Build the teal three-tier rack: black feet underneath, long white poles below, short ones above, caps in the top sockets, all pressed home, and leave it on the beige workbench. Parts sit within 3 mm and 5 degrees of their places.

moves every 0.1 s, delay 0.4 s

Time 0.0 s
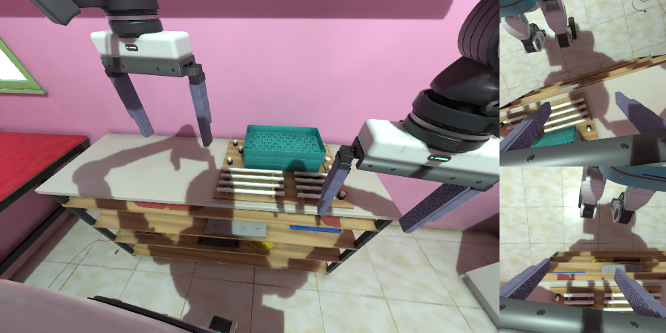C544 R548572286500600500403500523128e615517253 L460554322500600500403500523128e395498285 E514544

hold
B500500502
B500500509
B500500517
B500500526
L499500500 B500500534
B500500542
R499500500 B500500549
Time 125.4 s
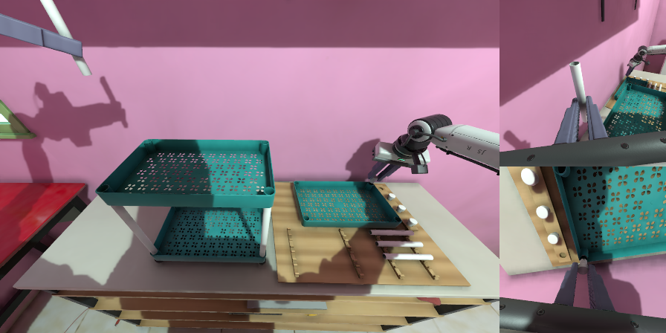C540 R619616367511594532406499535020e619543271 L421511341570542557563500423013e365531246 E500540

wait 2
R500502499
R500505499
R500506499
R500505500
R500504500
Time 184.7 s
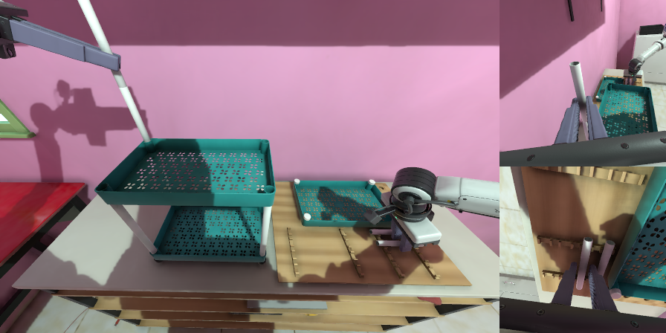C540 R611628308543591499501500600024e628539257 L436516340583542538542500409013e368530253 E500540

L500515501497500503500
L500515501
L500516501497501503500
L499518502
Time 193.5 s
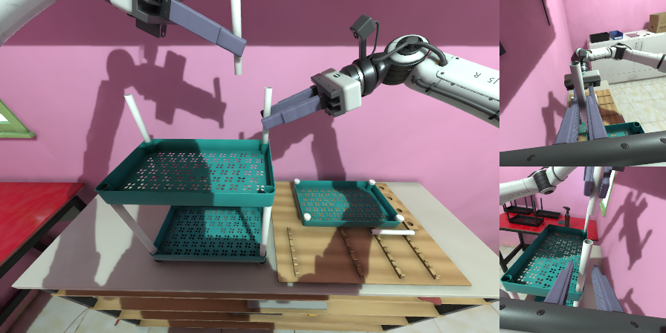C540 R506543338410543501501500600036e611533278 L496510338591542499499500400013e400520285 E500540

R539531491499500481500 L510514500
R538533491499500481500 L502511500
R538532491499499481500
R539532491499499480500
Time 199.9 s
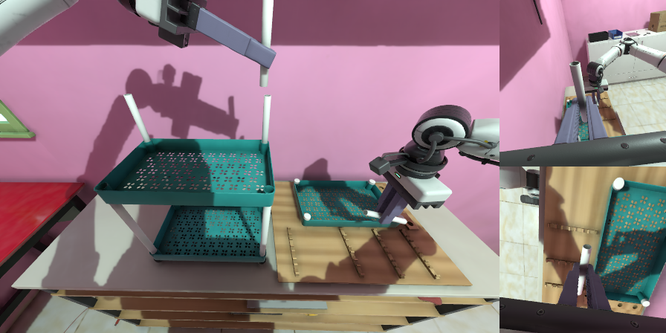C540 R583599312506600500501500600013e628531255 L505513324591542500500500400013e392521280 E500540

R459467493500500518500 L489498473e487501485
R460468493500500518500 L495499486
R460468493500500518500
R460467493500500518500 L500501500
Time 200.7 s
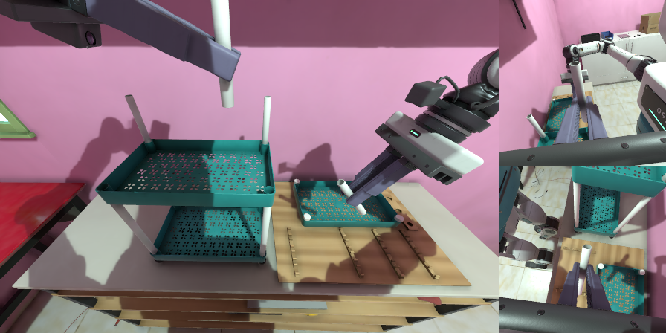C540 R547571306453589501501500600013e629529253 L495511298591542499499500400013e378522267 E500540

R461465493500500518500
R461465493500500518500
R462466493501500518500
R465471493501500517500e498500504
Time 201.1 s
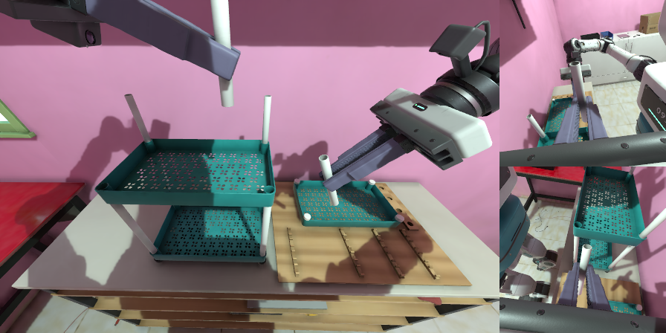C540 R529555303432573501501500600013e628527254 L495511298591542499499500400013e378522267 E500540

R470480494500500515500e498501504
R482498497500500509500
R493513499500500504500
R499512500
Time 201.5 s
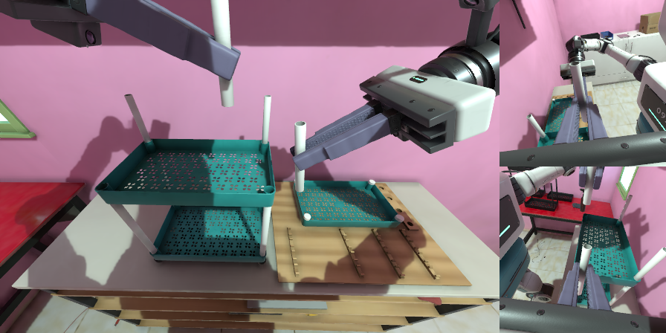C540 R512540299415553501501500600013e627527257 L495511298591542499499500400013e378522267 E500540

R500505500
hold
hold
R500501499
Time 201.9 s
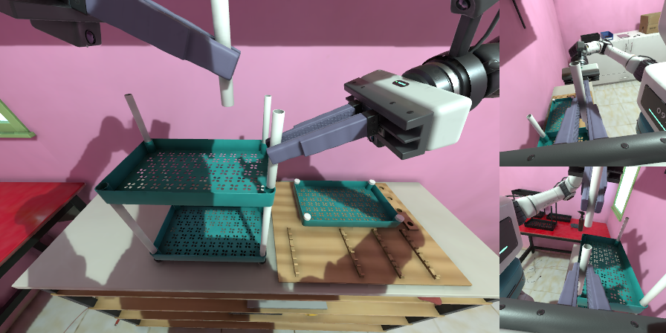C540 R505539298409542501501500600013e627530257 L495511298591542499499500400013e378522267 E500540

R500500499500500499500
R500502499
R500504499
R500504500
R500504500
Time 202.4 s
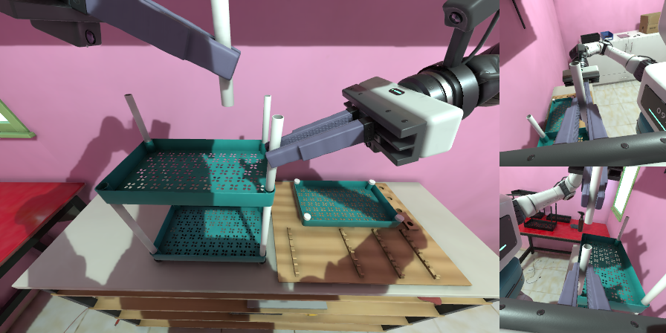C540 R505539298409542501501500600013e627529257 L495511298591542499499500400013e378522267 E500540

R500505500500500499500
R500507500500500498500
R500508499499499497500
R500510499
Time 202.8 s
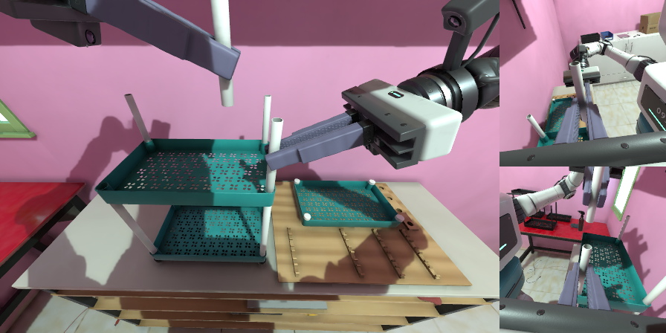C540 R505540298409542501501500600013e627530257 L495511298591542499499500400013e378522267 E500540

R500512499499499497500
R500513498499499496500
hold
R500513498498499496500
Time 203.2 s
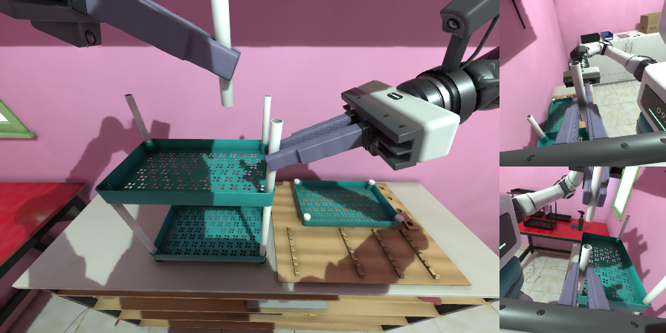C540 R505541298409542501501500600013e627530257 L495511298591542499499500400013e378522267 E500540

hold
hold
R500510499499499497500
R500508500499499498500
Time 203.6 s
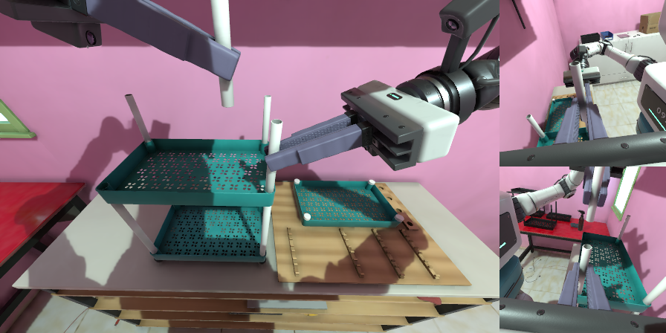C540 R505541298410543501501499600013e627530257 L495511298591542499499500400013e378522267 E500540

R500505500499500498500
R500503500500500499500
R500502500
R500501501500500500523
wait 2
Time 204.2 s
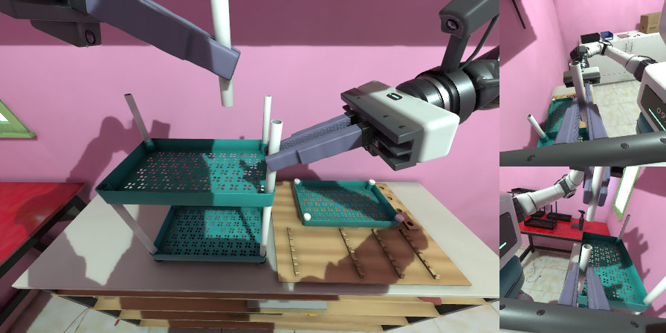C540 R505541298409543501501499600013e627530257 L495511298591542499499500400013e378522267 E500540

hold
hold
hold
hold
hold
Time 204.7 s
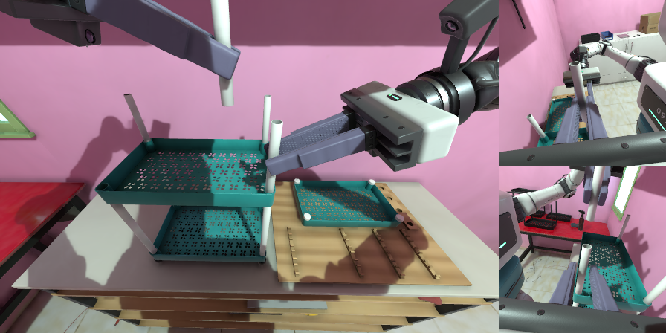C540 R505541298409543501501499600036e627530257 L495511298591542499499500400013e378522267 E500540

hold
hold
R500500499
hold
R500500499
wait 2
R512495500 L511499499500504500500
R524493501500500499494 L523498499500508500500
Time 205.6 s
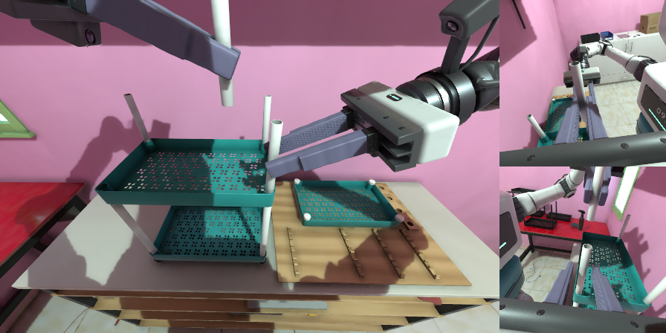C540 R505541297410543501501499600036e627530257 L495511298591542499499500400013e378522267 E500540

R534503505 L532498499500510500500
R538517508500500498500 L533500498500511499500
R538528511500500496500 L523507499500508499500
R535535513500500495500 L510514500
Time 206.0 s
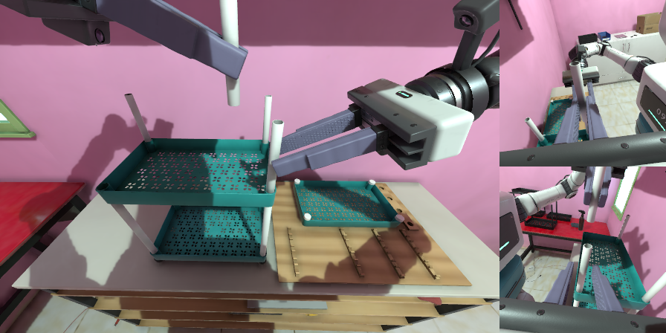C540 R510539298410543502501499600036e629531254 L500510298590542493493500400013e382521272 E500540

R533538513499500495500e504506488 L502510500
R534539513499500496500 L500503500500500500500
R535538513500500496500
R534538514500500495500
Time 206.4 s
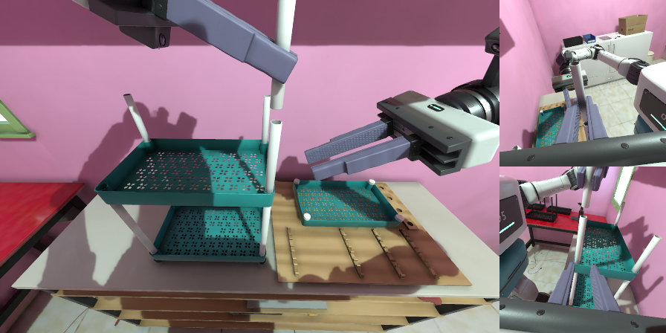C540 R526550302412547502501499600030e633537245 L509513297589542483482500402013e390522280 E500540

R533538514500500495500
R533538513500500495500
R534538513500500495500
R534537514500500496500
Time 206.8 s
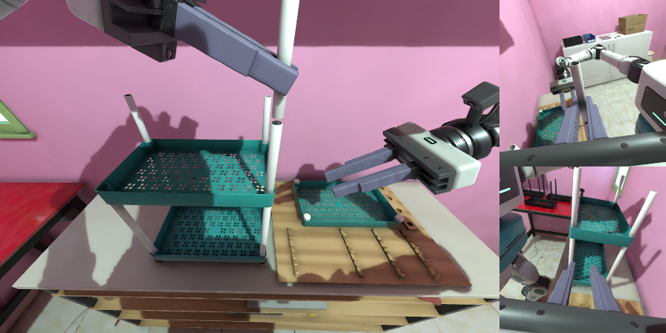C540 R541567308415552501501500600030e634540241 L510514297589542483482500402013e390522280 E500540

R534537514500500496500
R534537514500500495500
R534538513500500495500
R533538513500500496500e496504514
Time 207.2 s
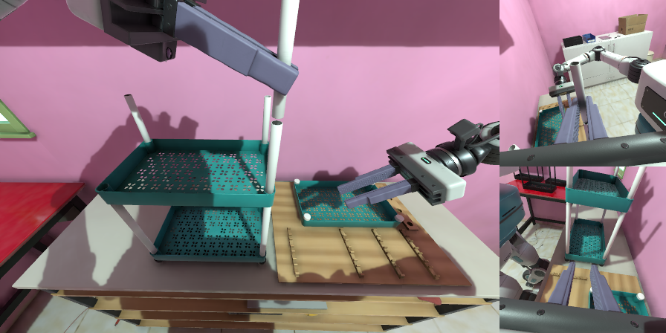C540 R557584314418557501501500600030e634542242 L510514297589542483482500402013e390522280 E500540

R530538512500501496500e496502514
R525537510500501496500e495506514 L500501500e499498498
R515532506
R505525502
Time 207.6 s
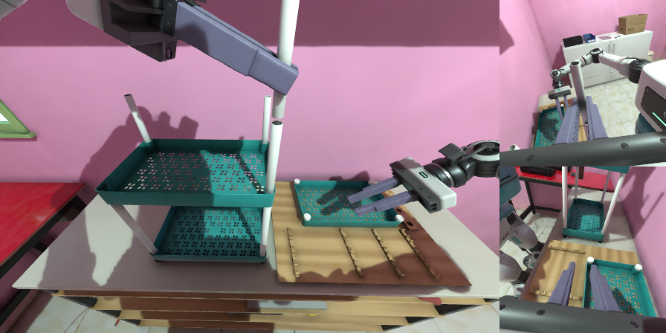C540 R572601320421562500500500600030e632545247 L510514297589542483482500402013e390522280 E500540

R501513500500500499500
R500504500
hold
hold
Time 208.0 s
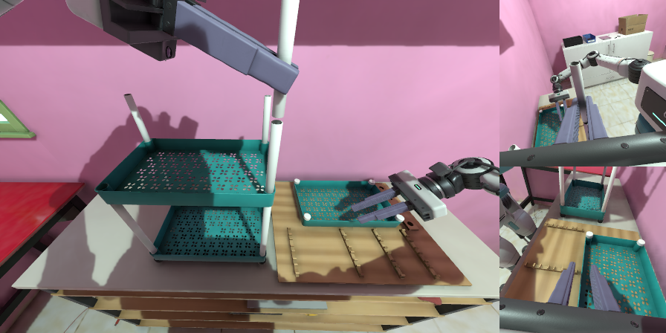C540 R579615323423564501501500600030e630548251 L510514297589542483482500402013e390521279 E500540

R500506501 L500502499
R500513501 L500504499
R500517500 L500505500
R499517500 L500504500
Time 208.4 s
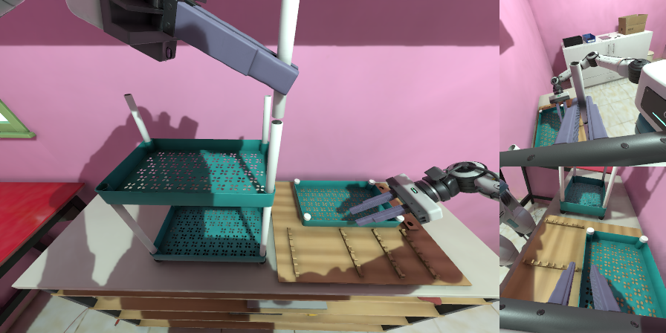C540 R579616323423564500501500600030e630548252 L510514297589542483482500402013e390521279 E500540

R500515501 L500504500
R500513501500500500470 L500506500500500501500
R500508500 L500508500
L500510500499501502500
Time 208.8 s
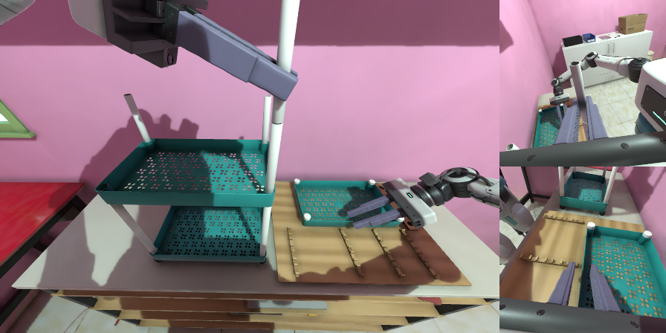C540 R579623323423564500501500600030e629550254 L510516297589542483482500402013e390522279 E500540

R500500500 L500511500499501503500
L501512500
L500512500
L500512500500500503500
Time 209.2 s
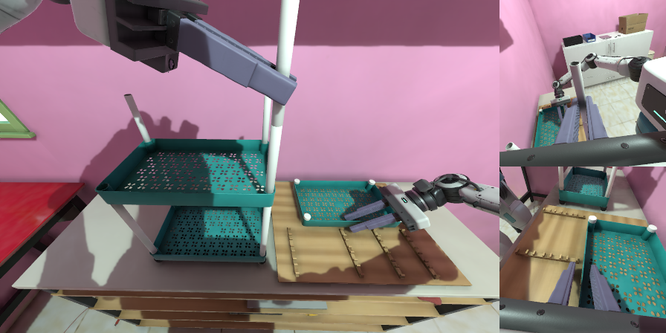C540 R579626323423564501501500600022e629552255 L510517297589542483481500402013e389523279 E500540

L500513500
R500500500500500500500 L500514500499501504500
L499515500
L500517499
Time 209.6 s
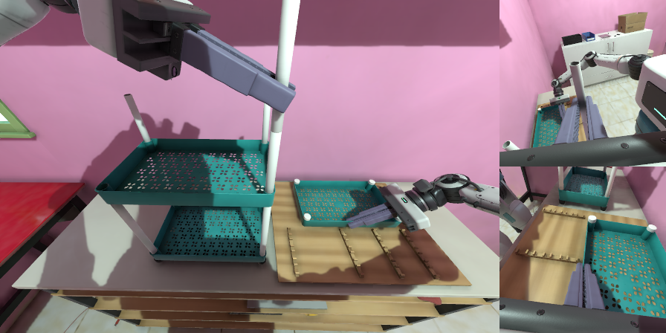C540 R579626323423564501501500600002e629552255 L510520297589543483481500402013e389524279 E500540

hold
L500516500
L500516500
hold
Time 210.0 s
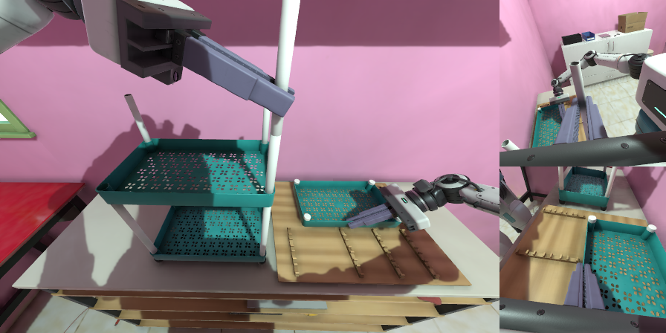C540 R579626323423564501501500600002e629552255 L510521297589542483481500402013e389525279 E500540

hold
hold
R500500502
hold
R500500502
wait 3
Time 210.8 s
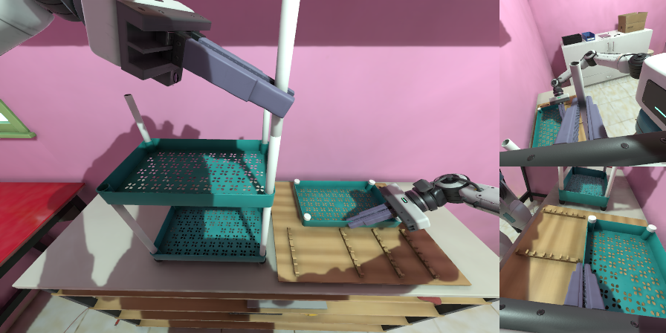C540 R579626324423564501501500600002e629552255 L510521297589542483481500402013e389525279 E500540

L500512500
L500508500500500503500
L500504500500500501500
L499499500500500500500
L496490500
L490482500
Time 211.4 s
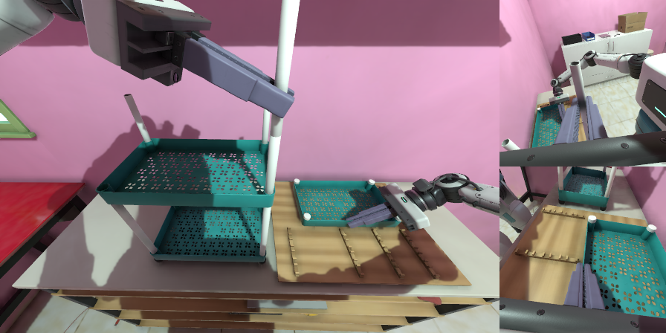C540 R579626324423564501501500600002e628552255 L510520297589543483481499402013e389525279 E500540

L475492500
L460507501e475512480
L452515502e470518474
L451517501e473518473
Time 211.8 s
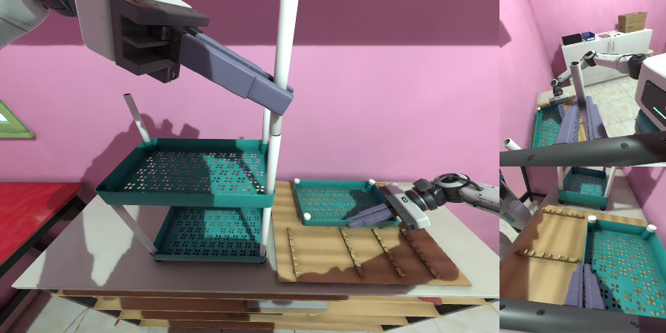C540 R579626324423564501501500600002e628552255 L508517297589542483481500402013e389523278 E500540

L452517501e476515472
L452516501
L451516501
L451517501
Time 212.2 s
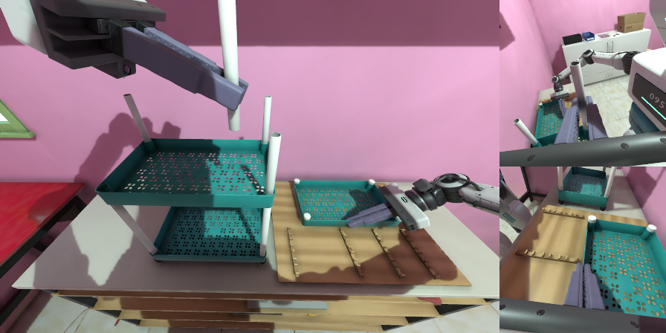C540 R579626324423564501501500600002e629552255 L491520298589542484482500402013e377530268 E500540

L452517501
L452516502
L451516502
L453517501
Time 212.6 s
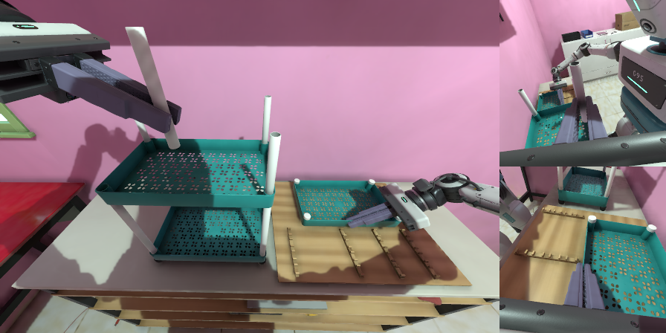C540 R579626324423564501501500600002e629552255 L469527298589542483482500402013e368536255 E500540

L460519501
L469521501
L482523501
L493522500
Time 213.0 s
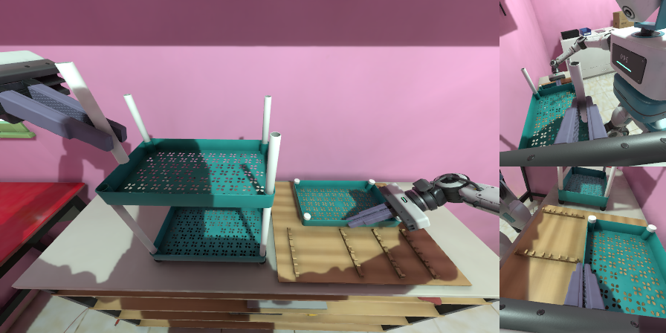C540 R579626324423564501501500600002e629552255 L447535298589542483482500402013e364540245 E500540

L499513500
hold
hold
hold
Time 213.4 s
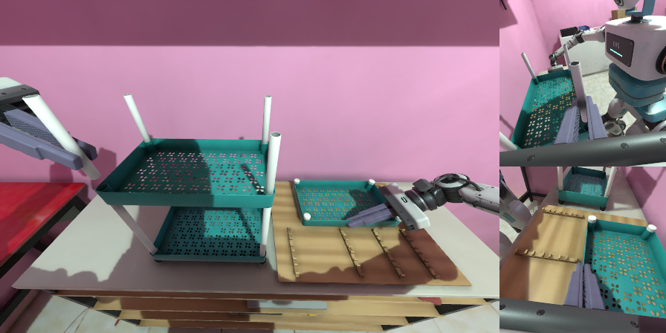C540 R579626324423564501501500600002e629552255 L436544298589542483481500402013e363542240 E500540

L500502500
L501504499
L501506499
L500505500
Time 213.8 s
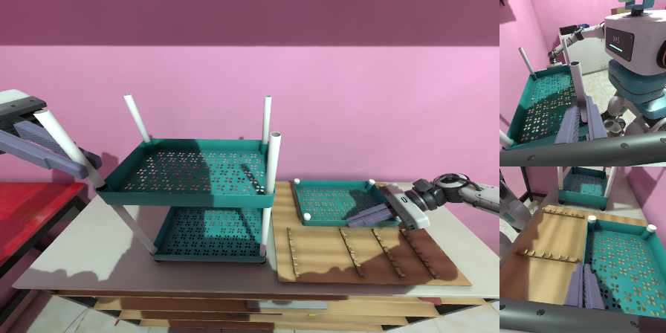C540 R579626324423564501501500600002e629552255 L436546298589542483481500402013e363542240 E500540

L500504500
L500504500
L500504500
L500505500499500501500
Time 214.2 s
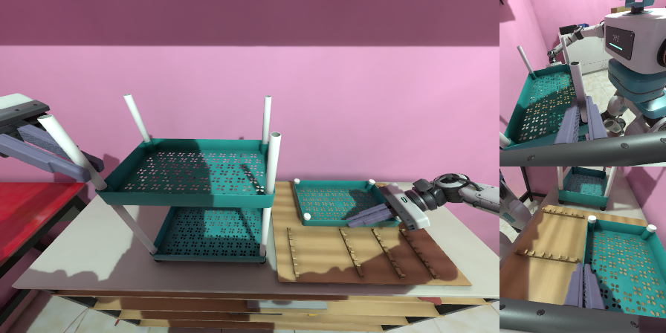C540 R579626324423564501501500600002e629552255 L436548298589542483481500402013e363542239 E500540

L500506500
L500507500499500502500
L500509500
L500510500500500503500
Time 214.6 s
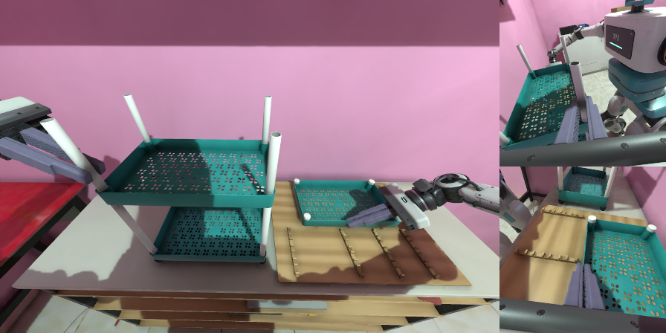C540 R579626324423564501501500600002e628552255 L436549298589542483481499402013e362542239 E500540

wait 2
L500508500499500502500
L500506500499500501500
L500504500
L500502500500500501500
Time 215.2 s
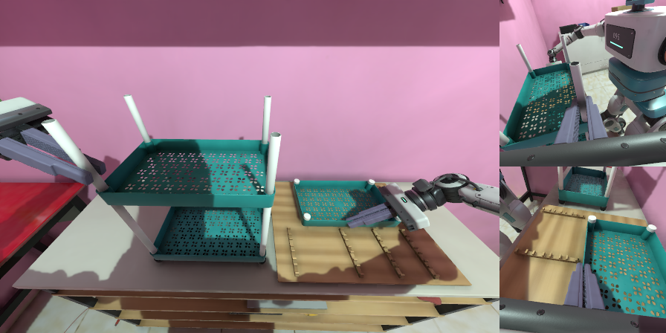C540 R578626324423564501501500600002e628552255 L436549298589543483482500402013e362542239 E500540

L500501500500500500500
L500500500500500500523
hold
hold
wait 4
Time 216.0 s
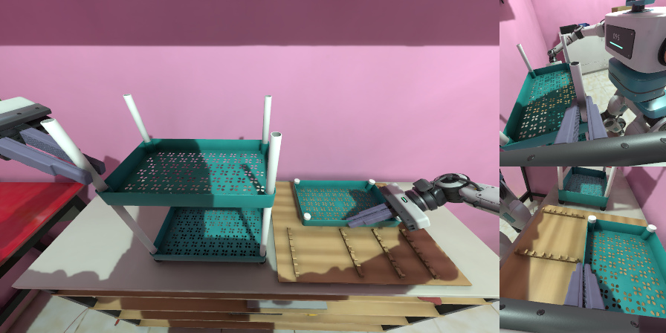C540 R579626324423564501501500600002e629552255 L436549298589543483482499402013e362542239 E500540

hold
R500487500 L489495503
R500473500 L478490508500499499500
R497460501 L471490519500495497500
R495451500 L469494532500491494500
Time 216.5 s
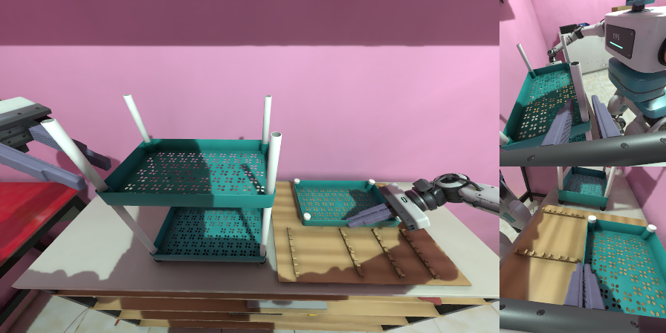C540 R579626324423564501501500600002e629552255 L436549298589543483482499402036e362542239 E500540

R493447499e506484490 L471498541500489492500e503500513
R493447499e504484491 L474501546500487491500e503501514
R493448499 L476502547500486491500e504502515
R493448499 L477503545500486492500
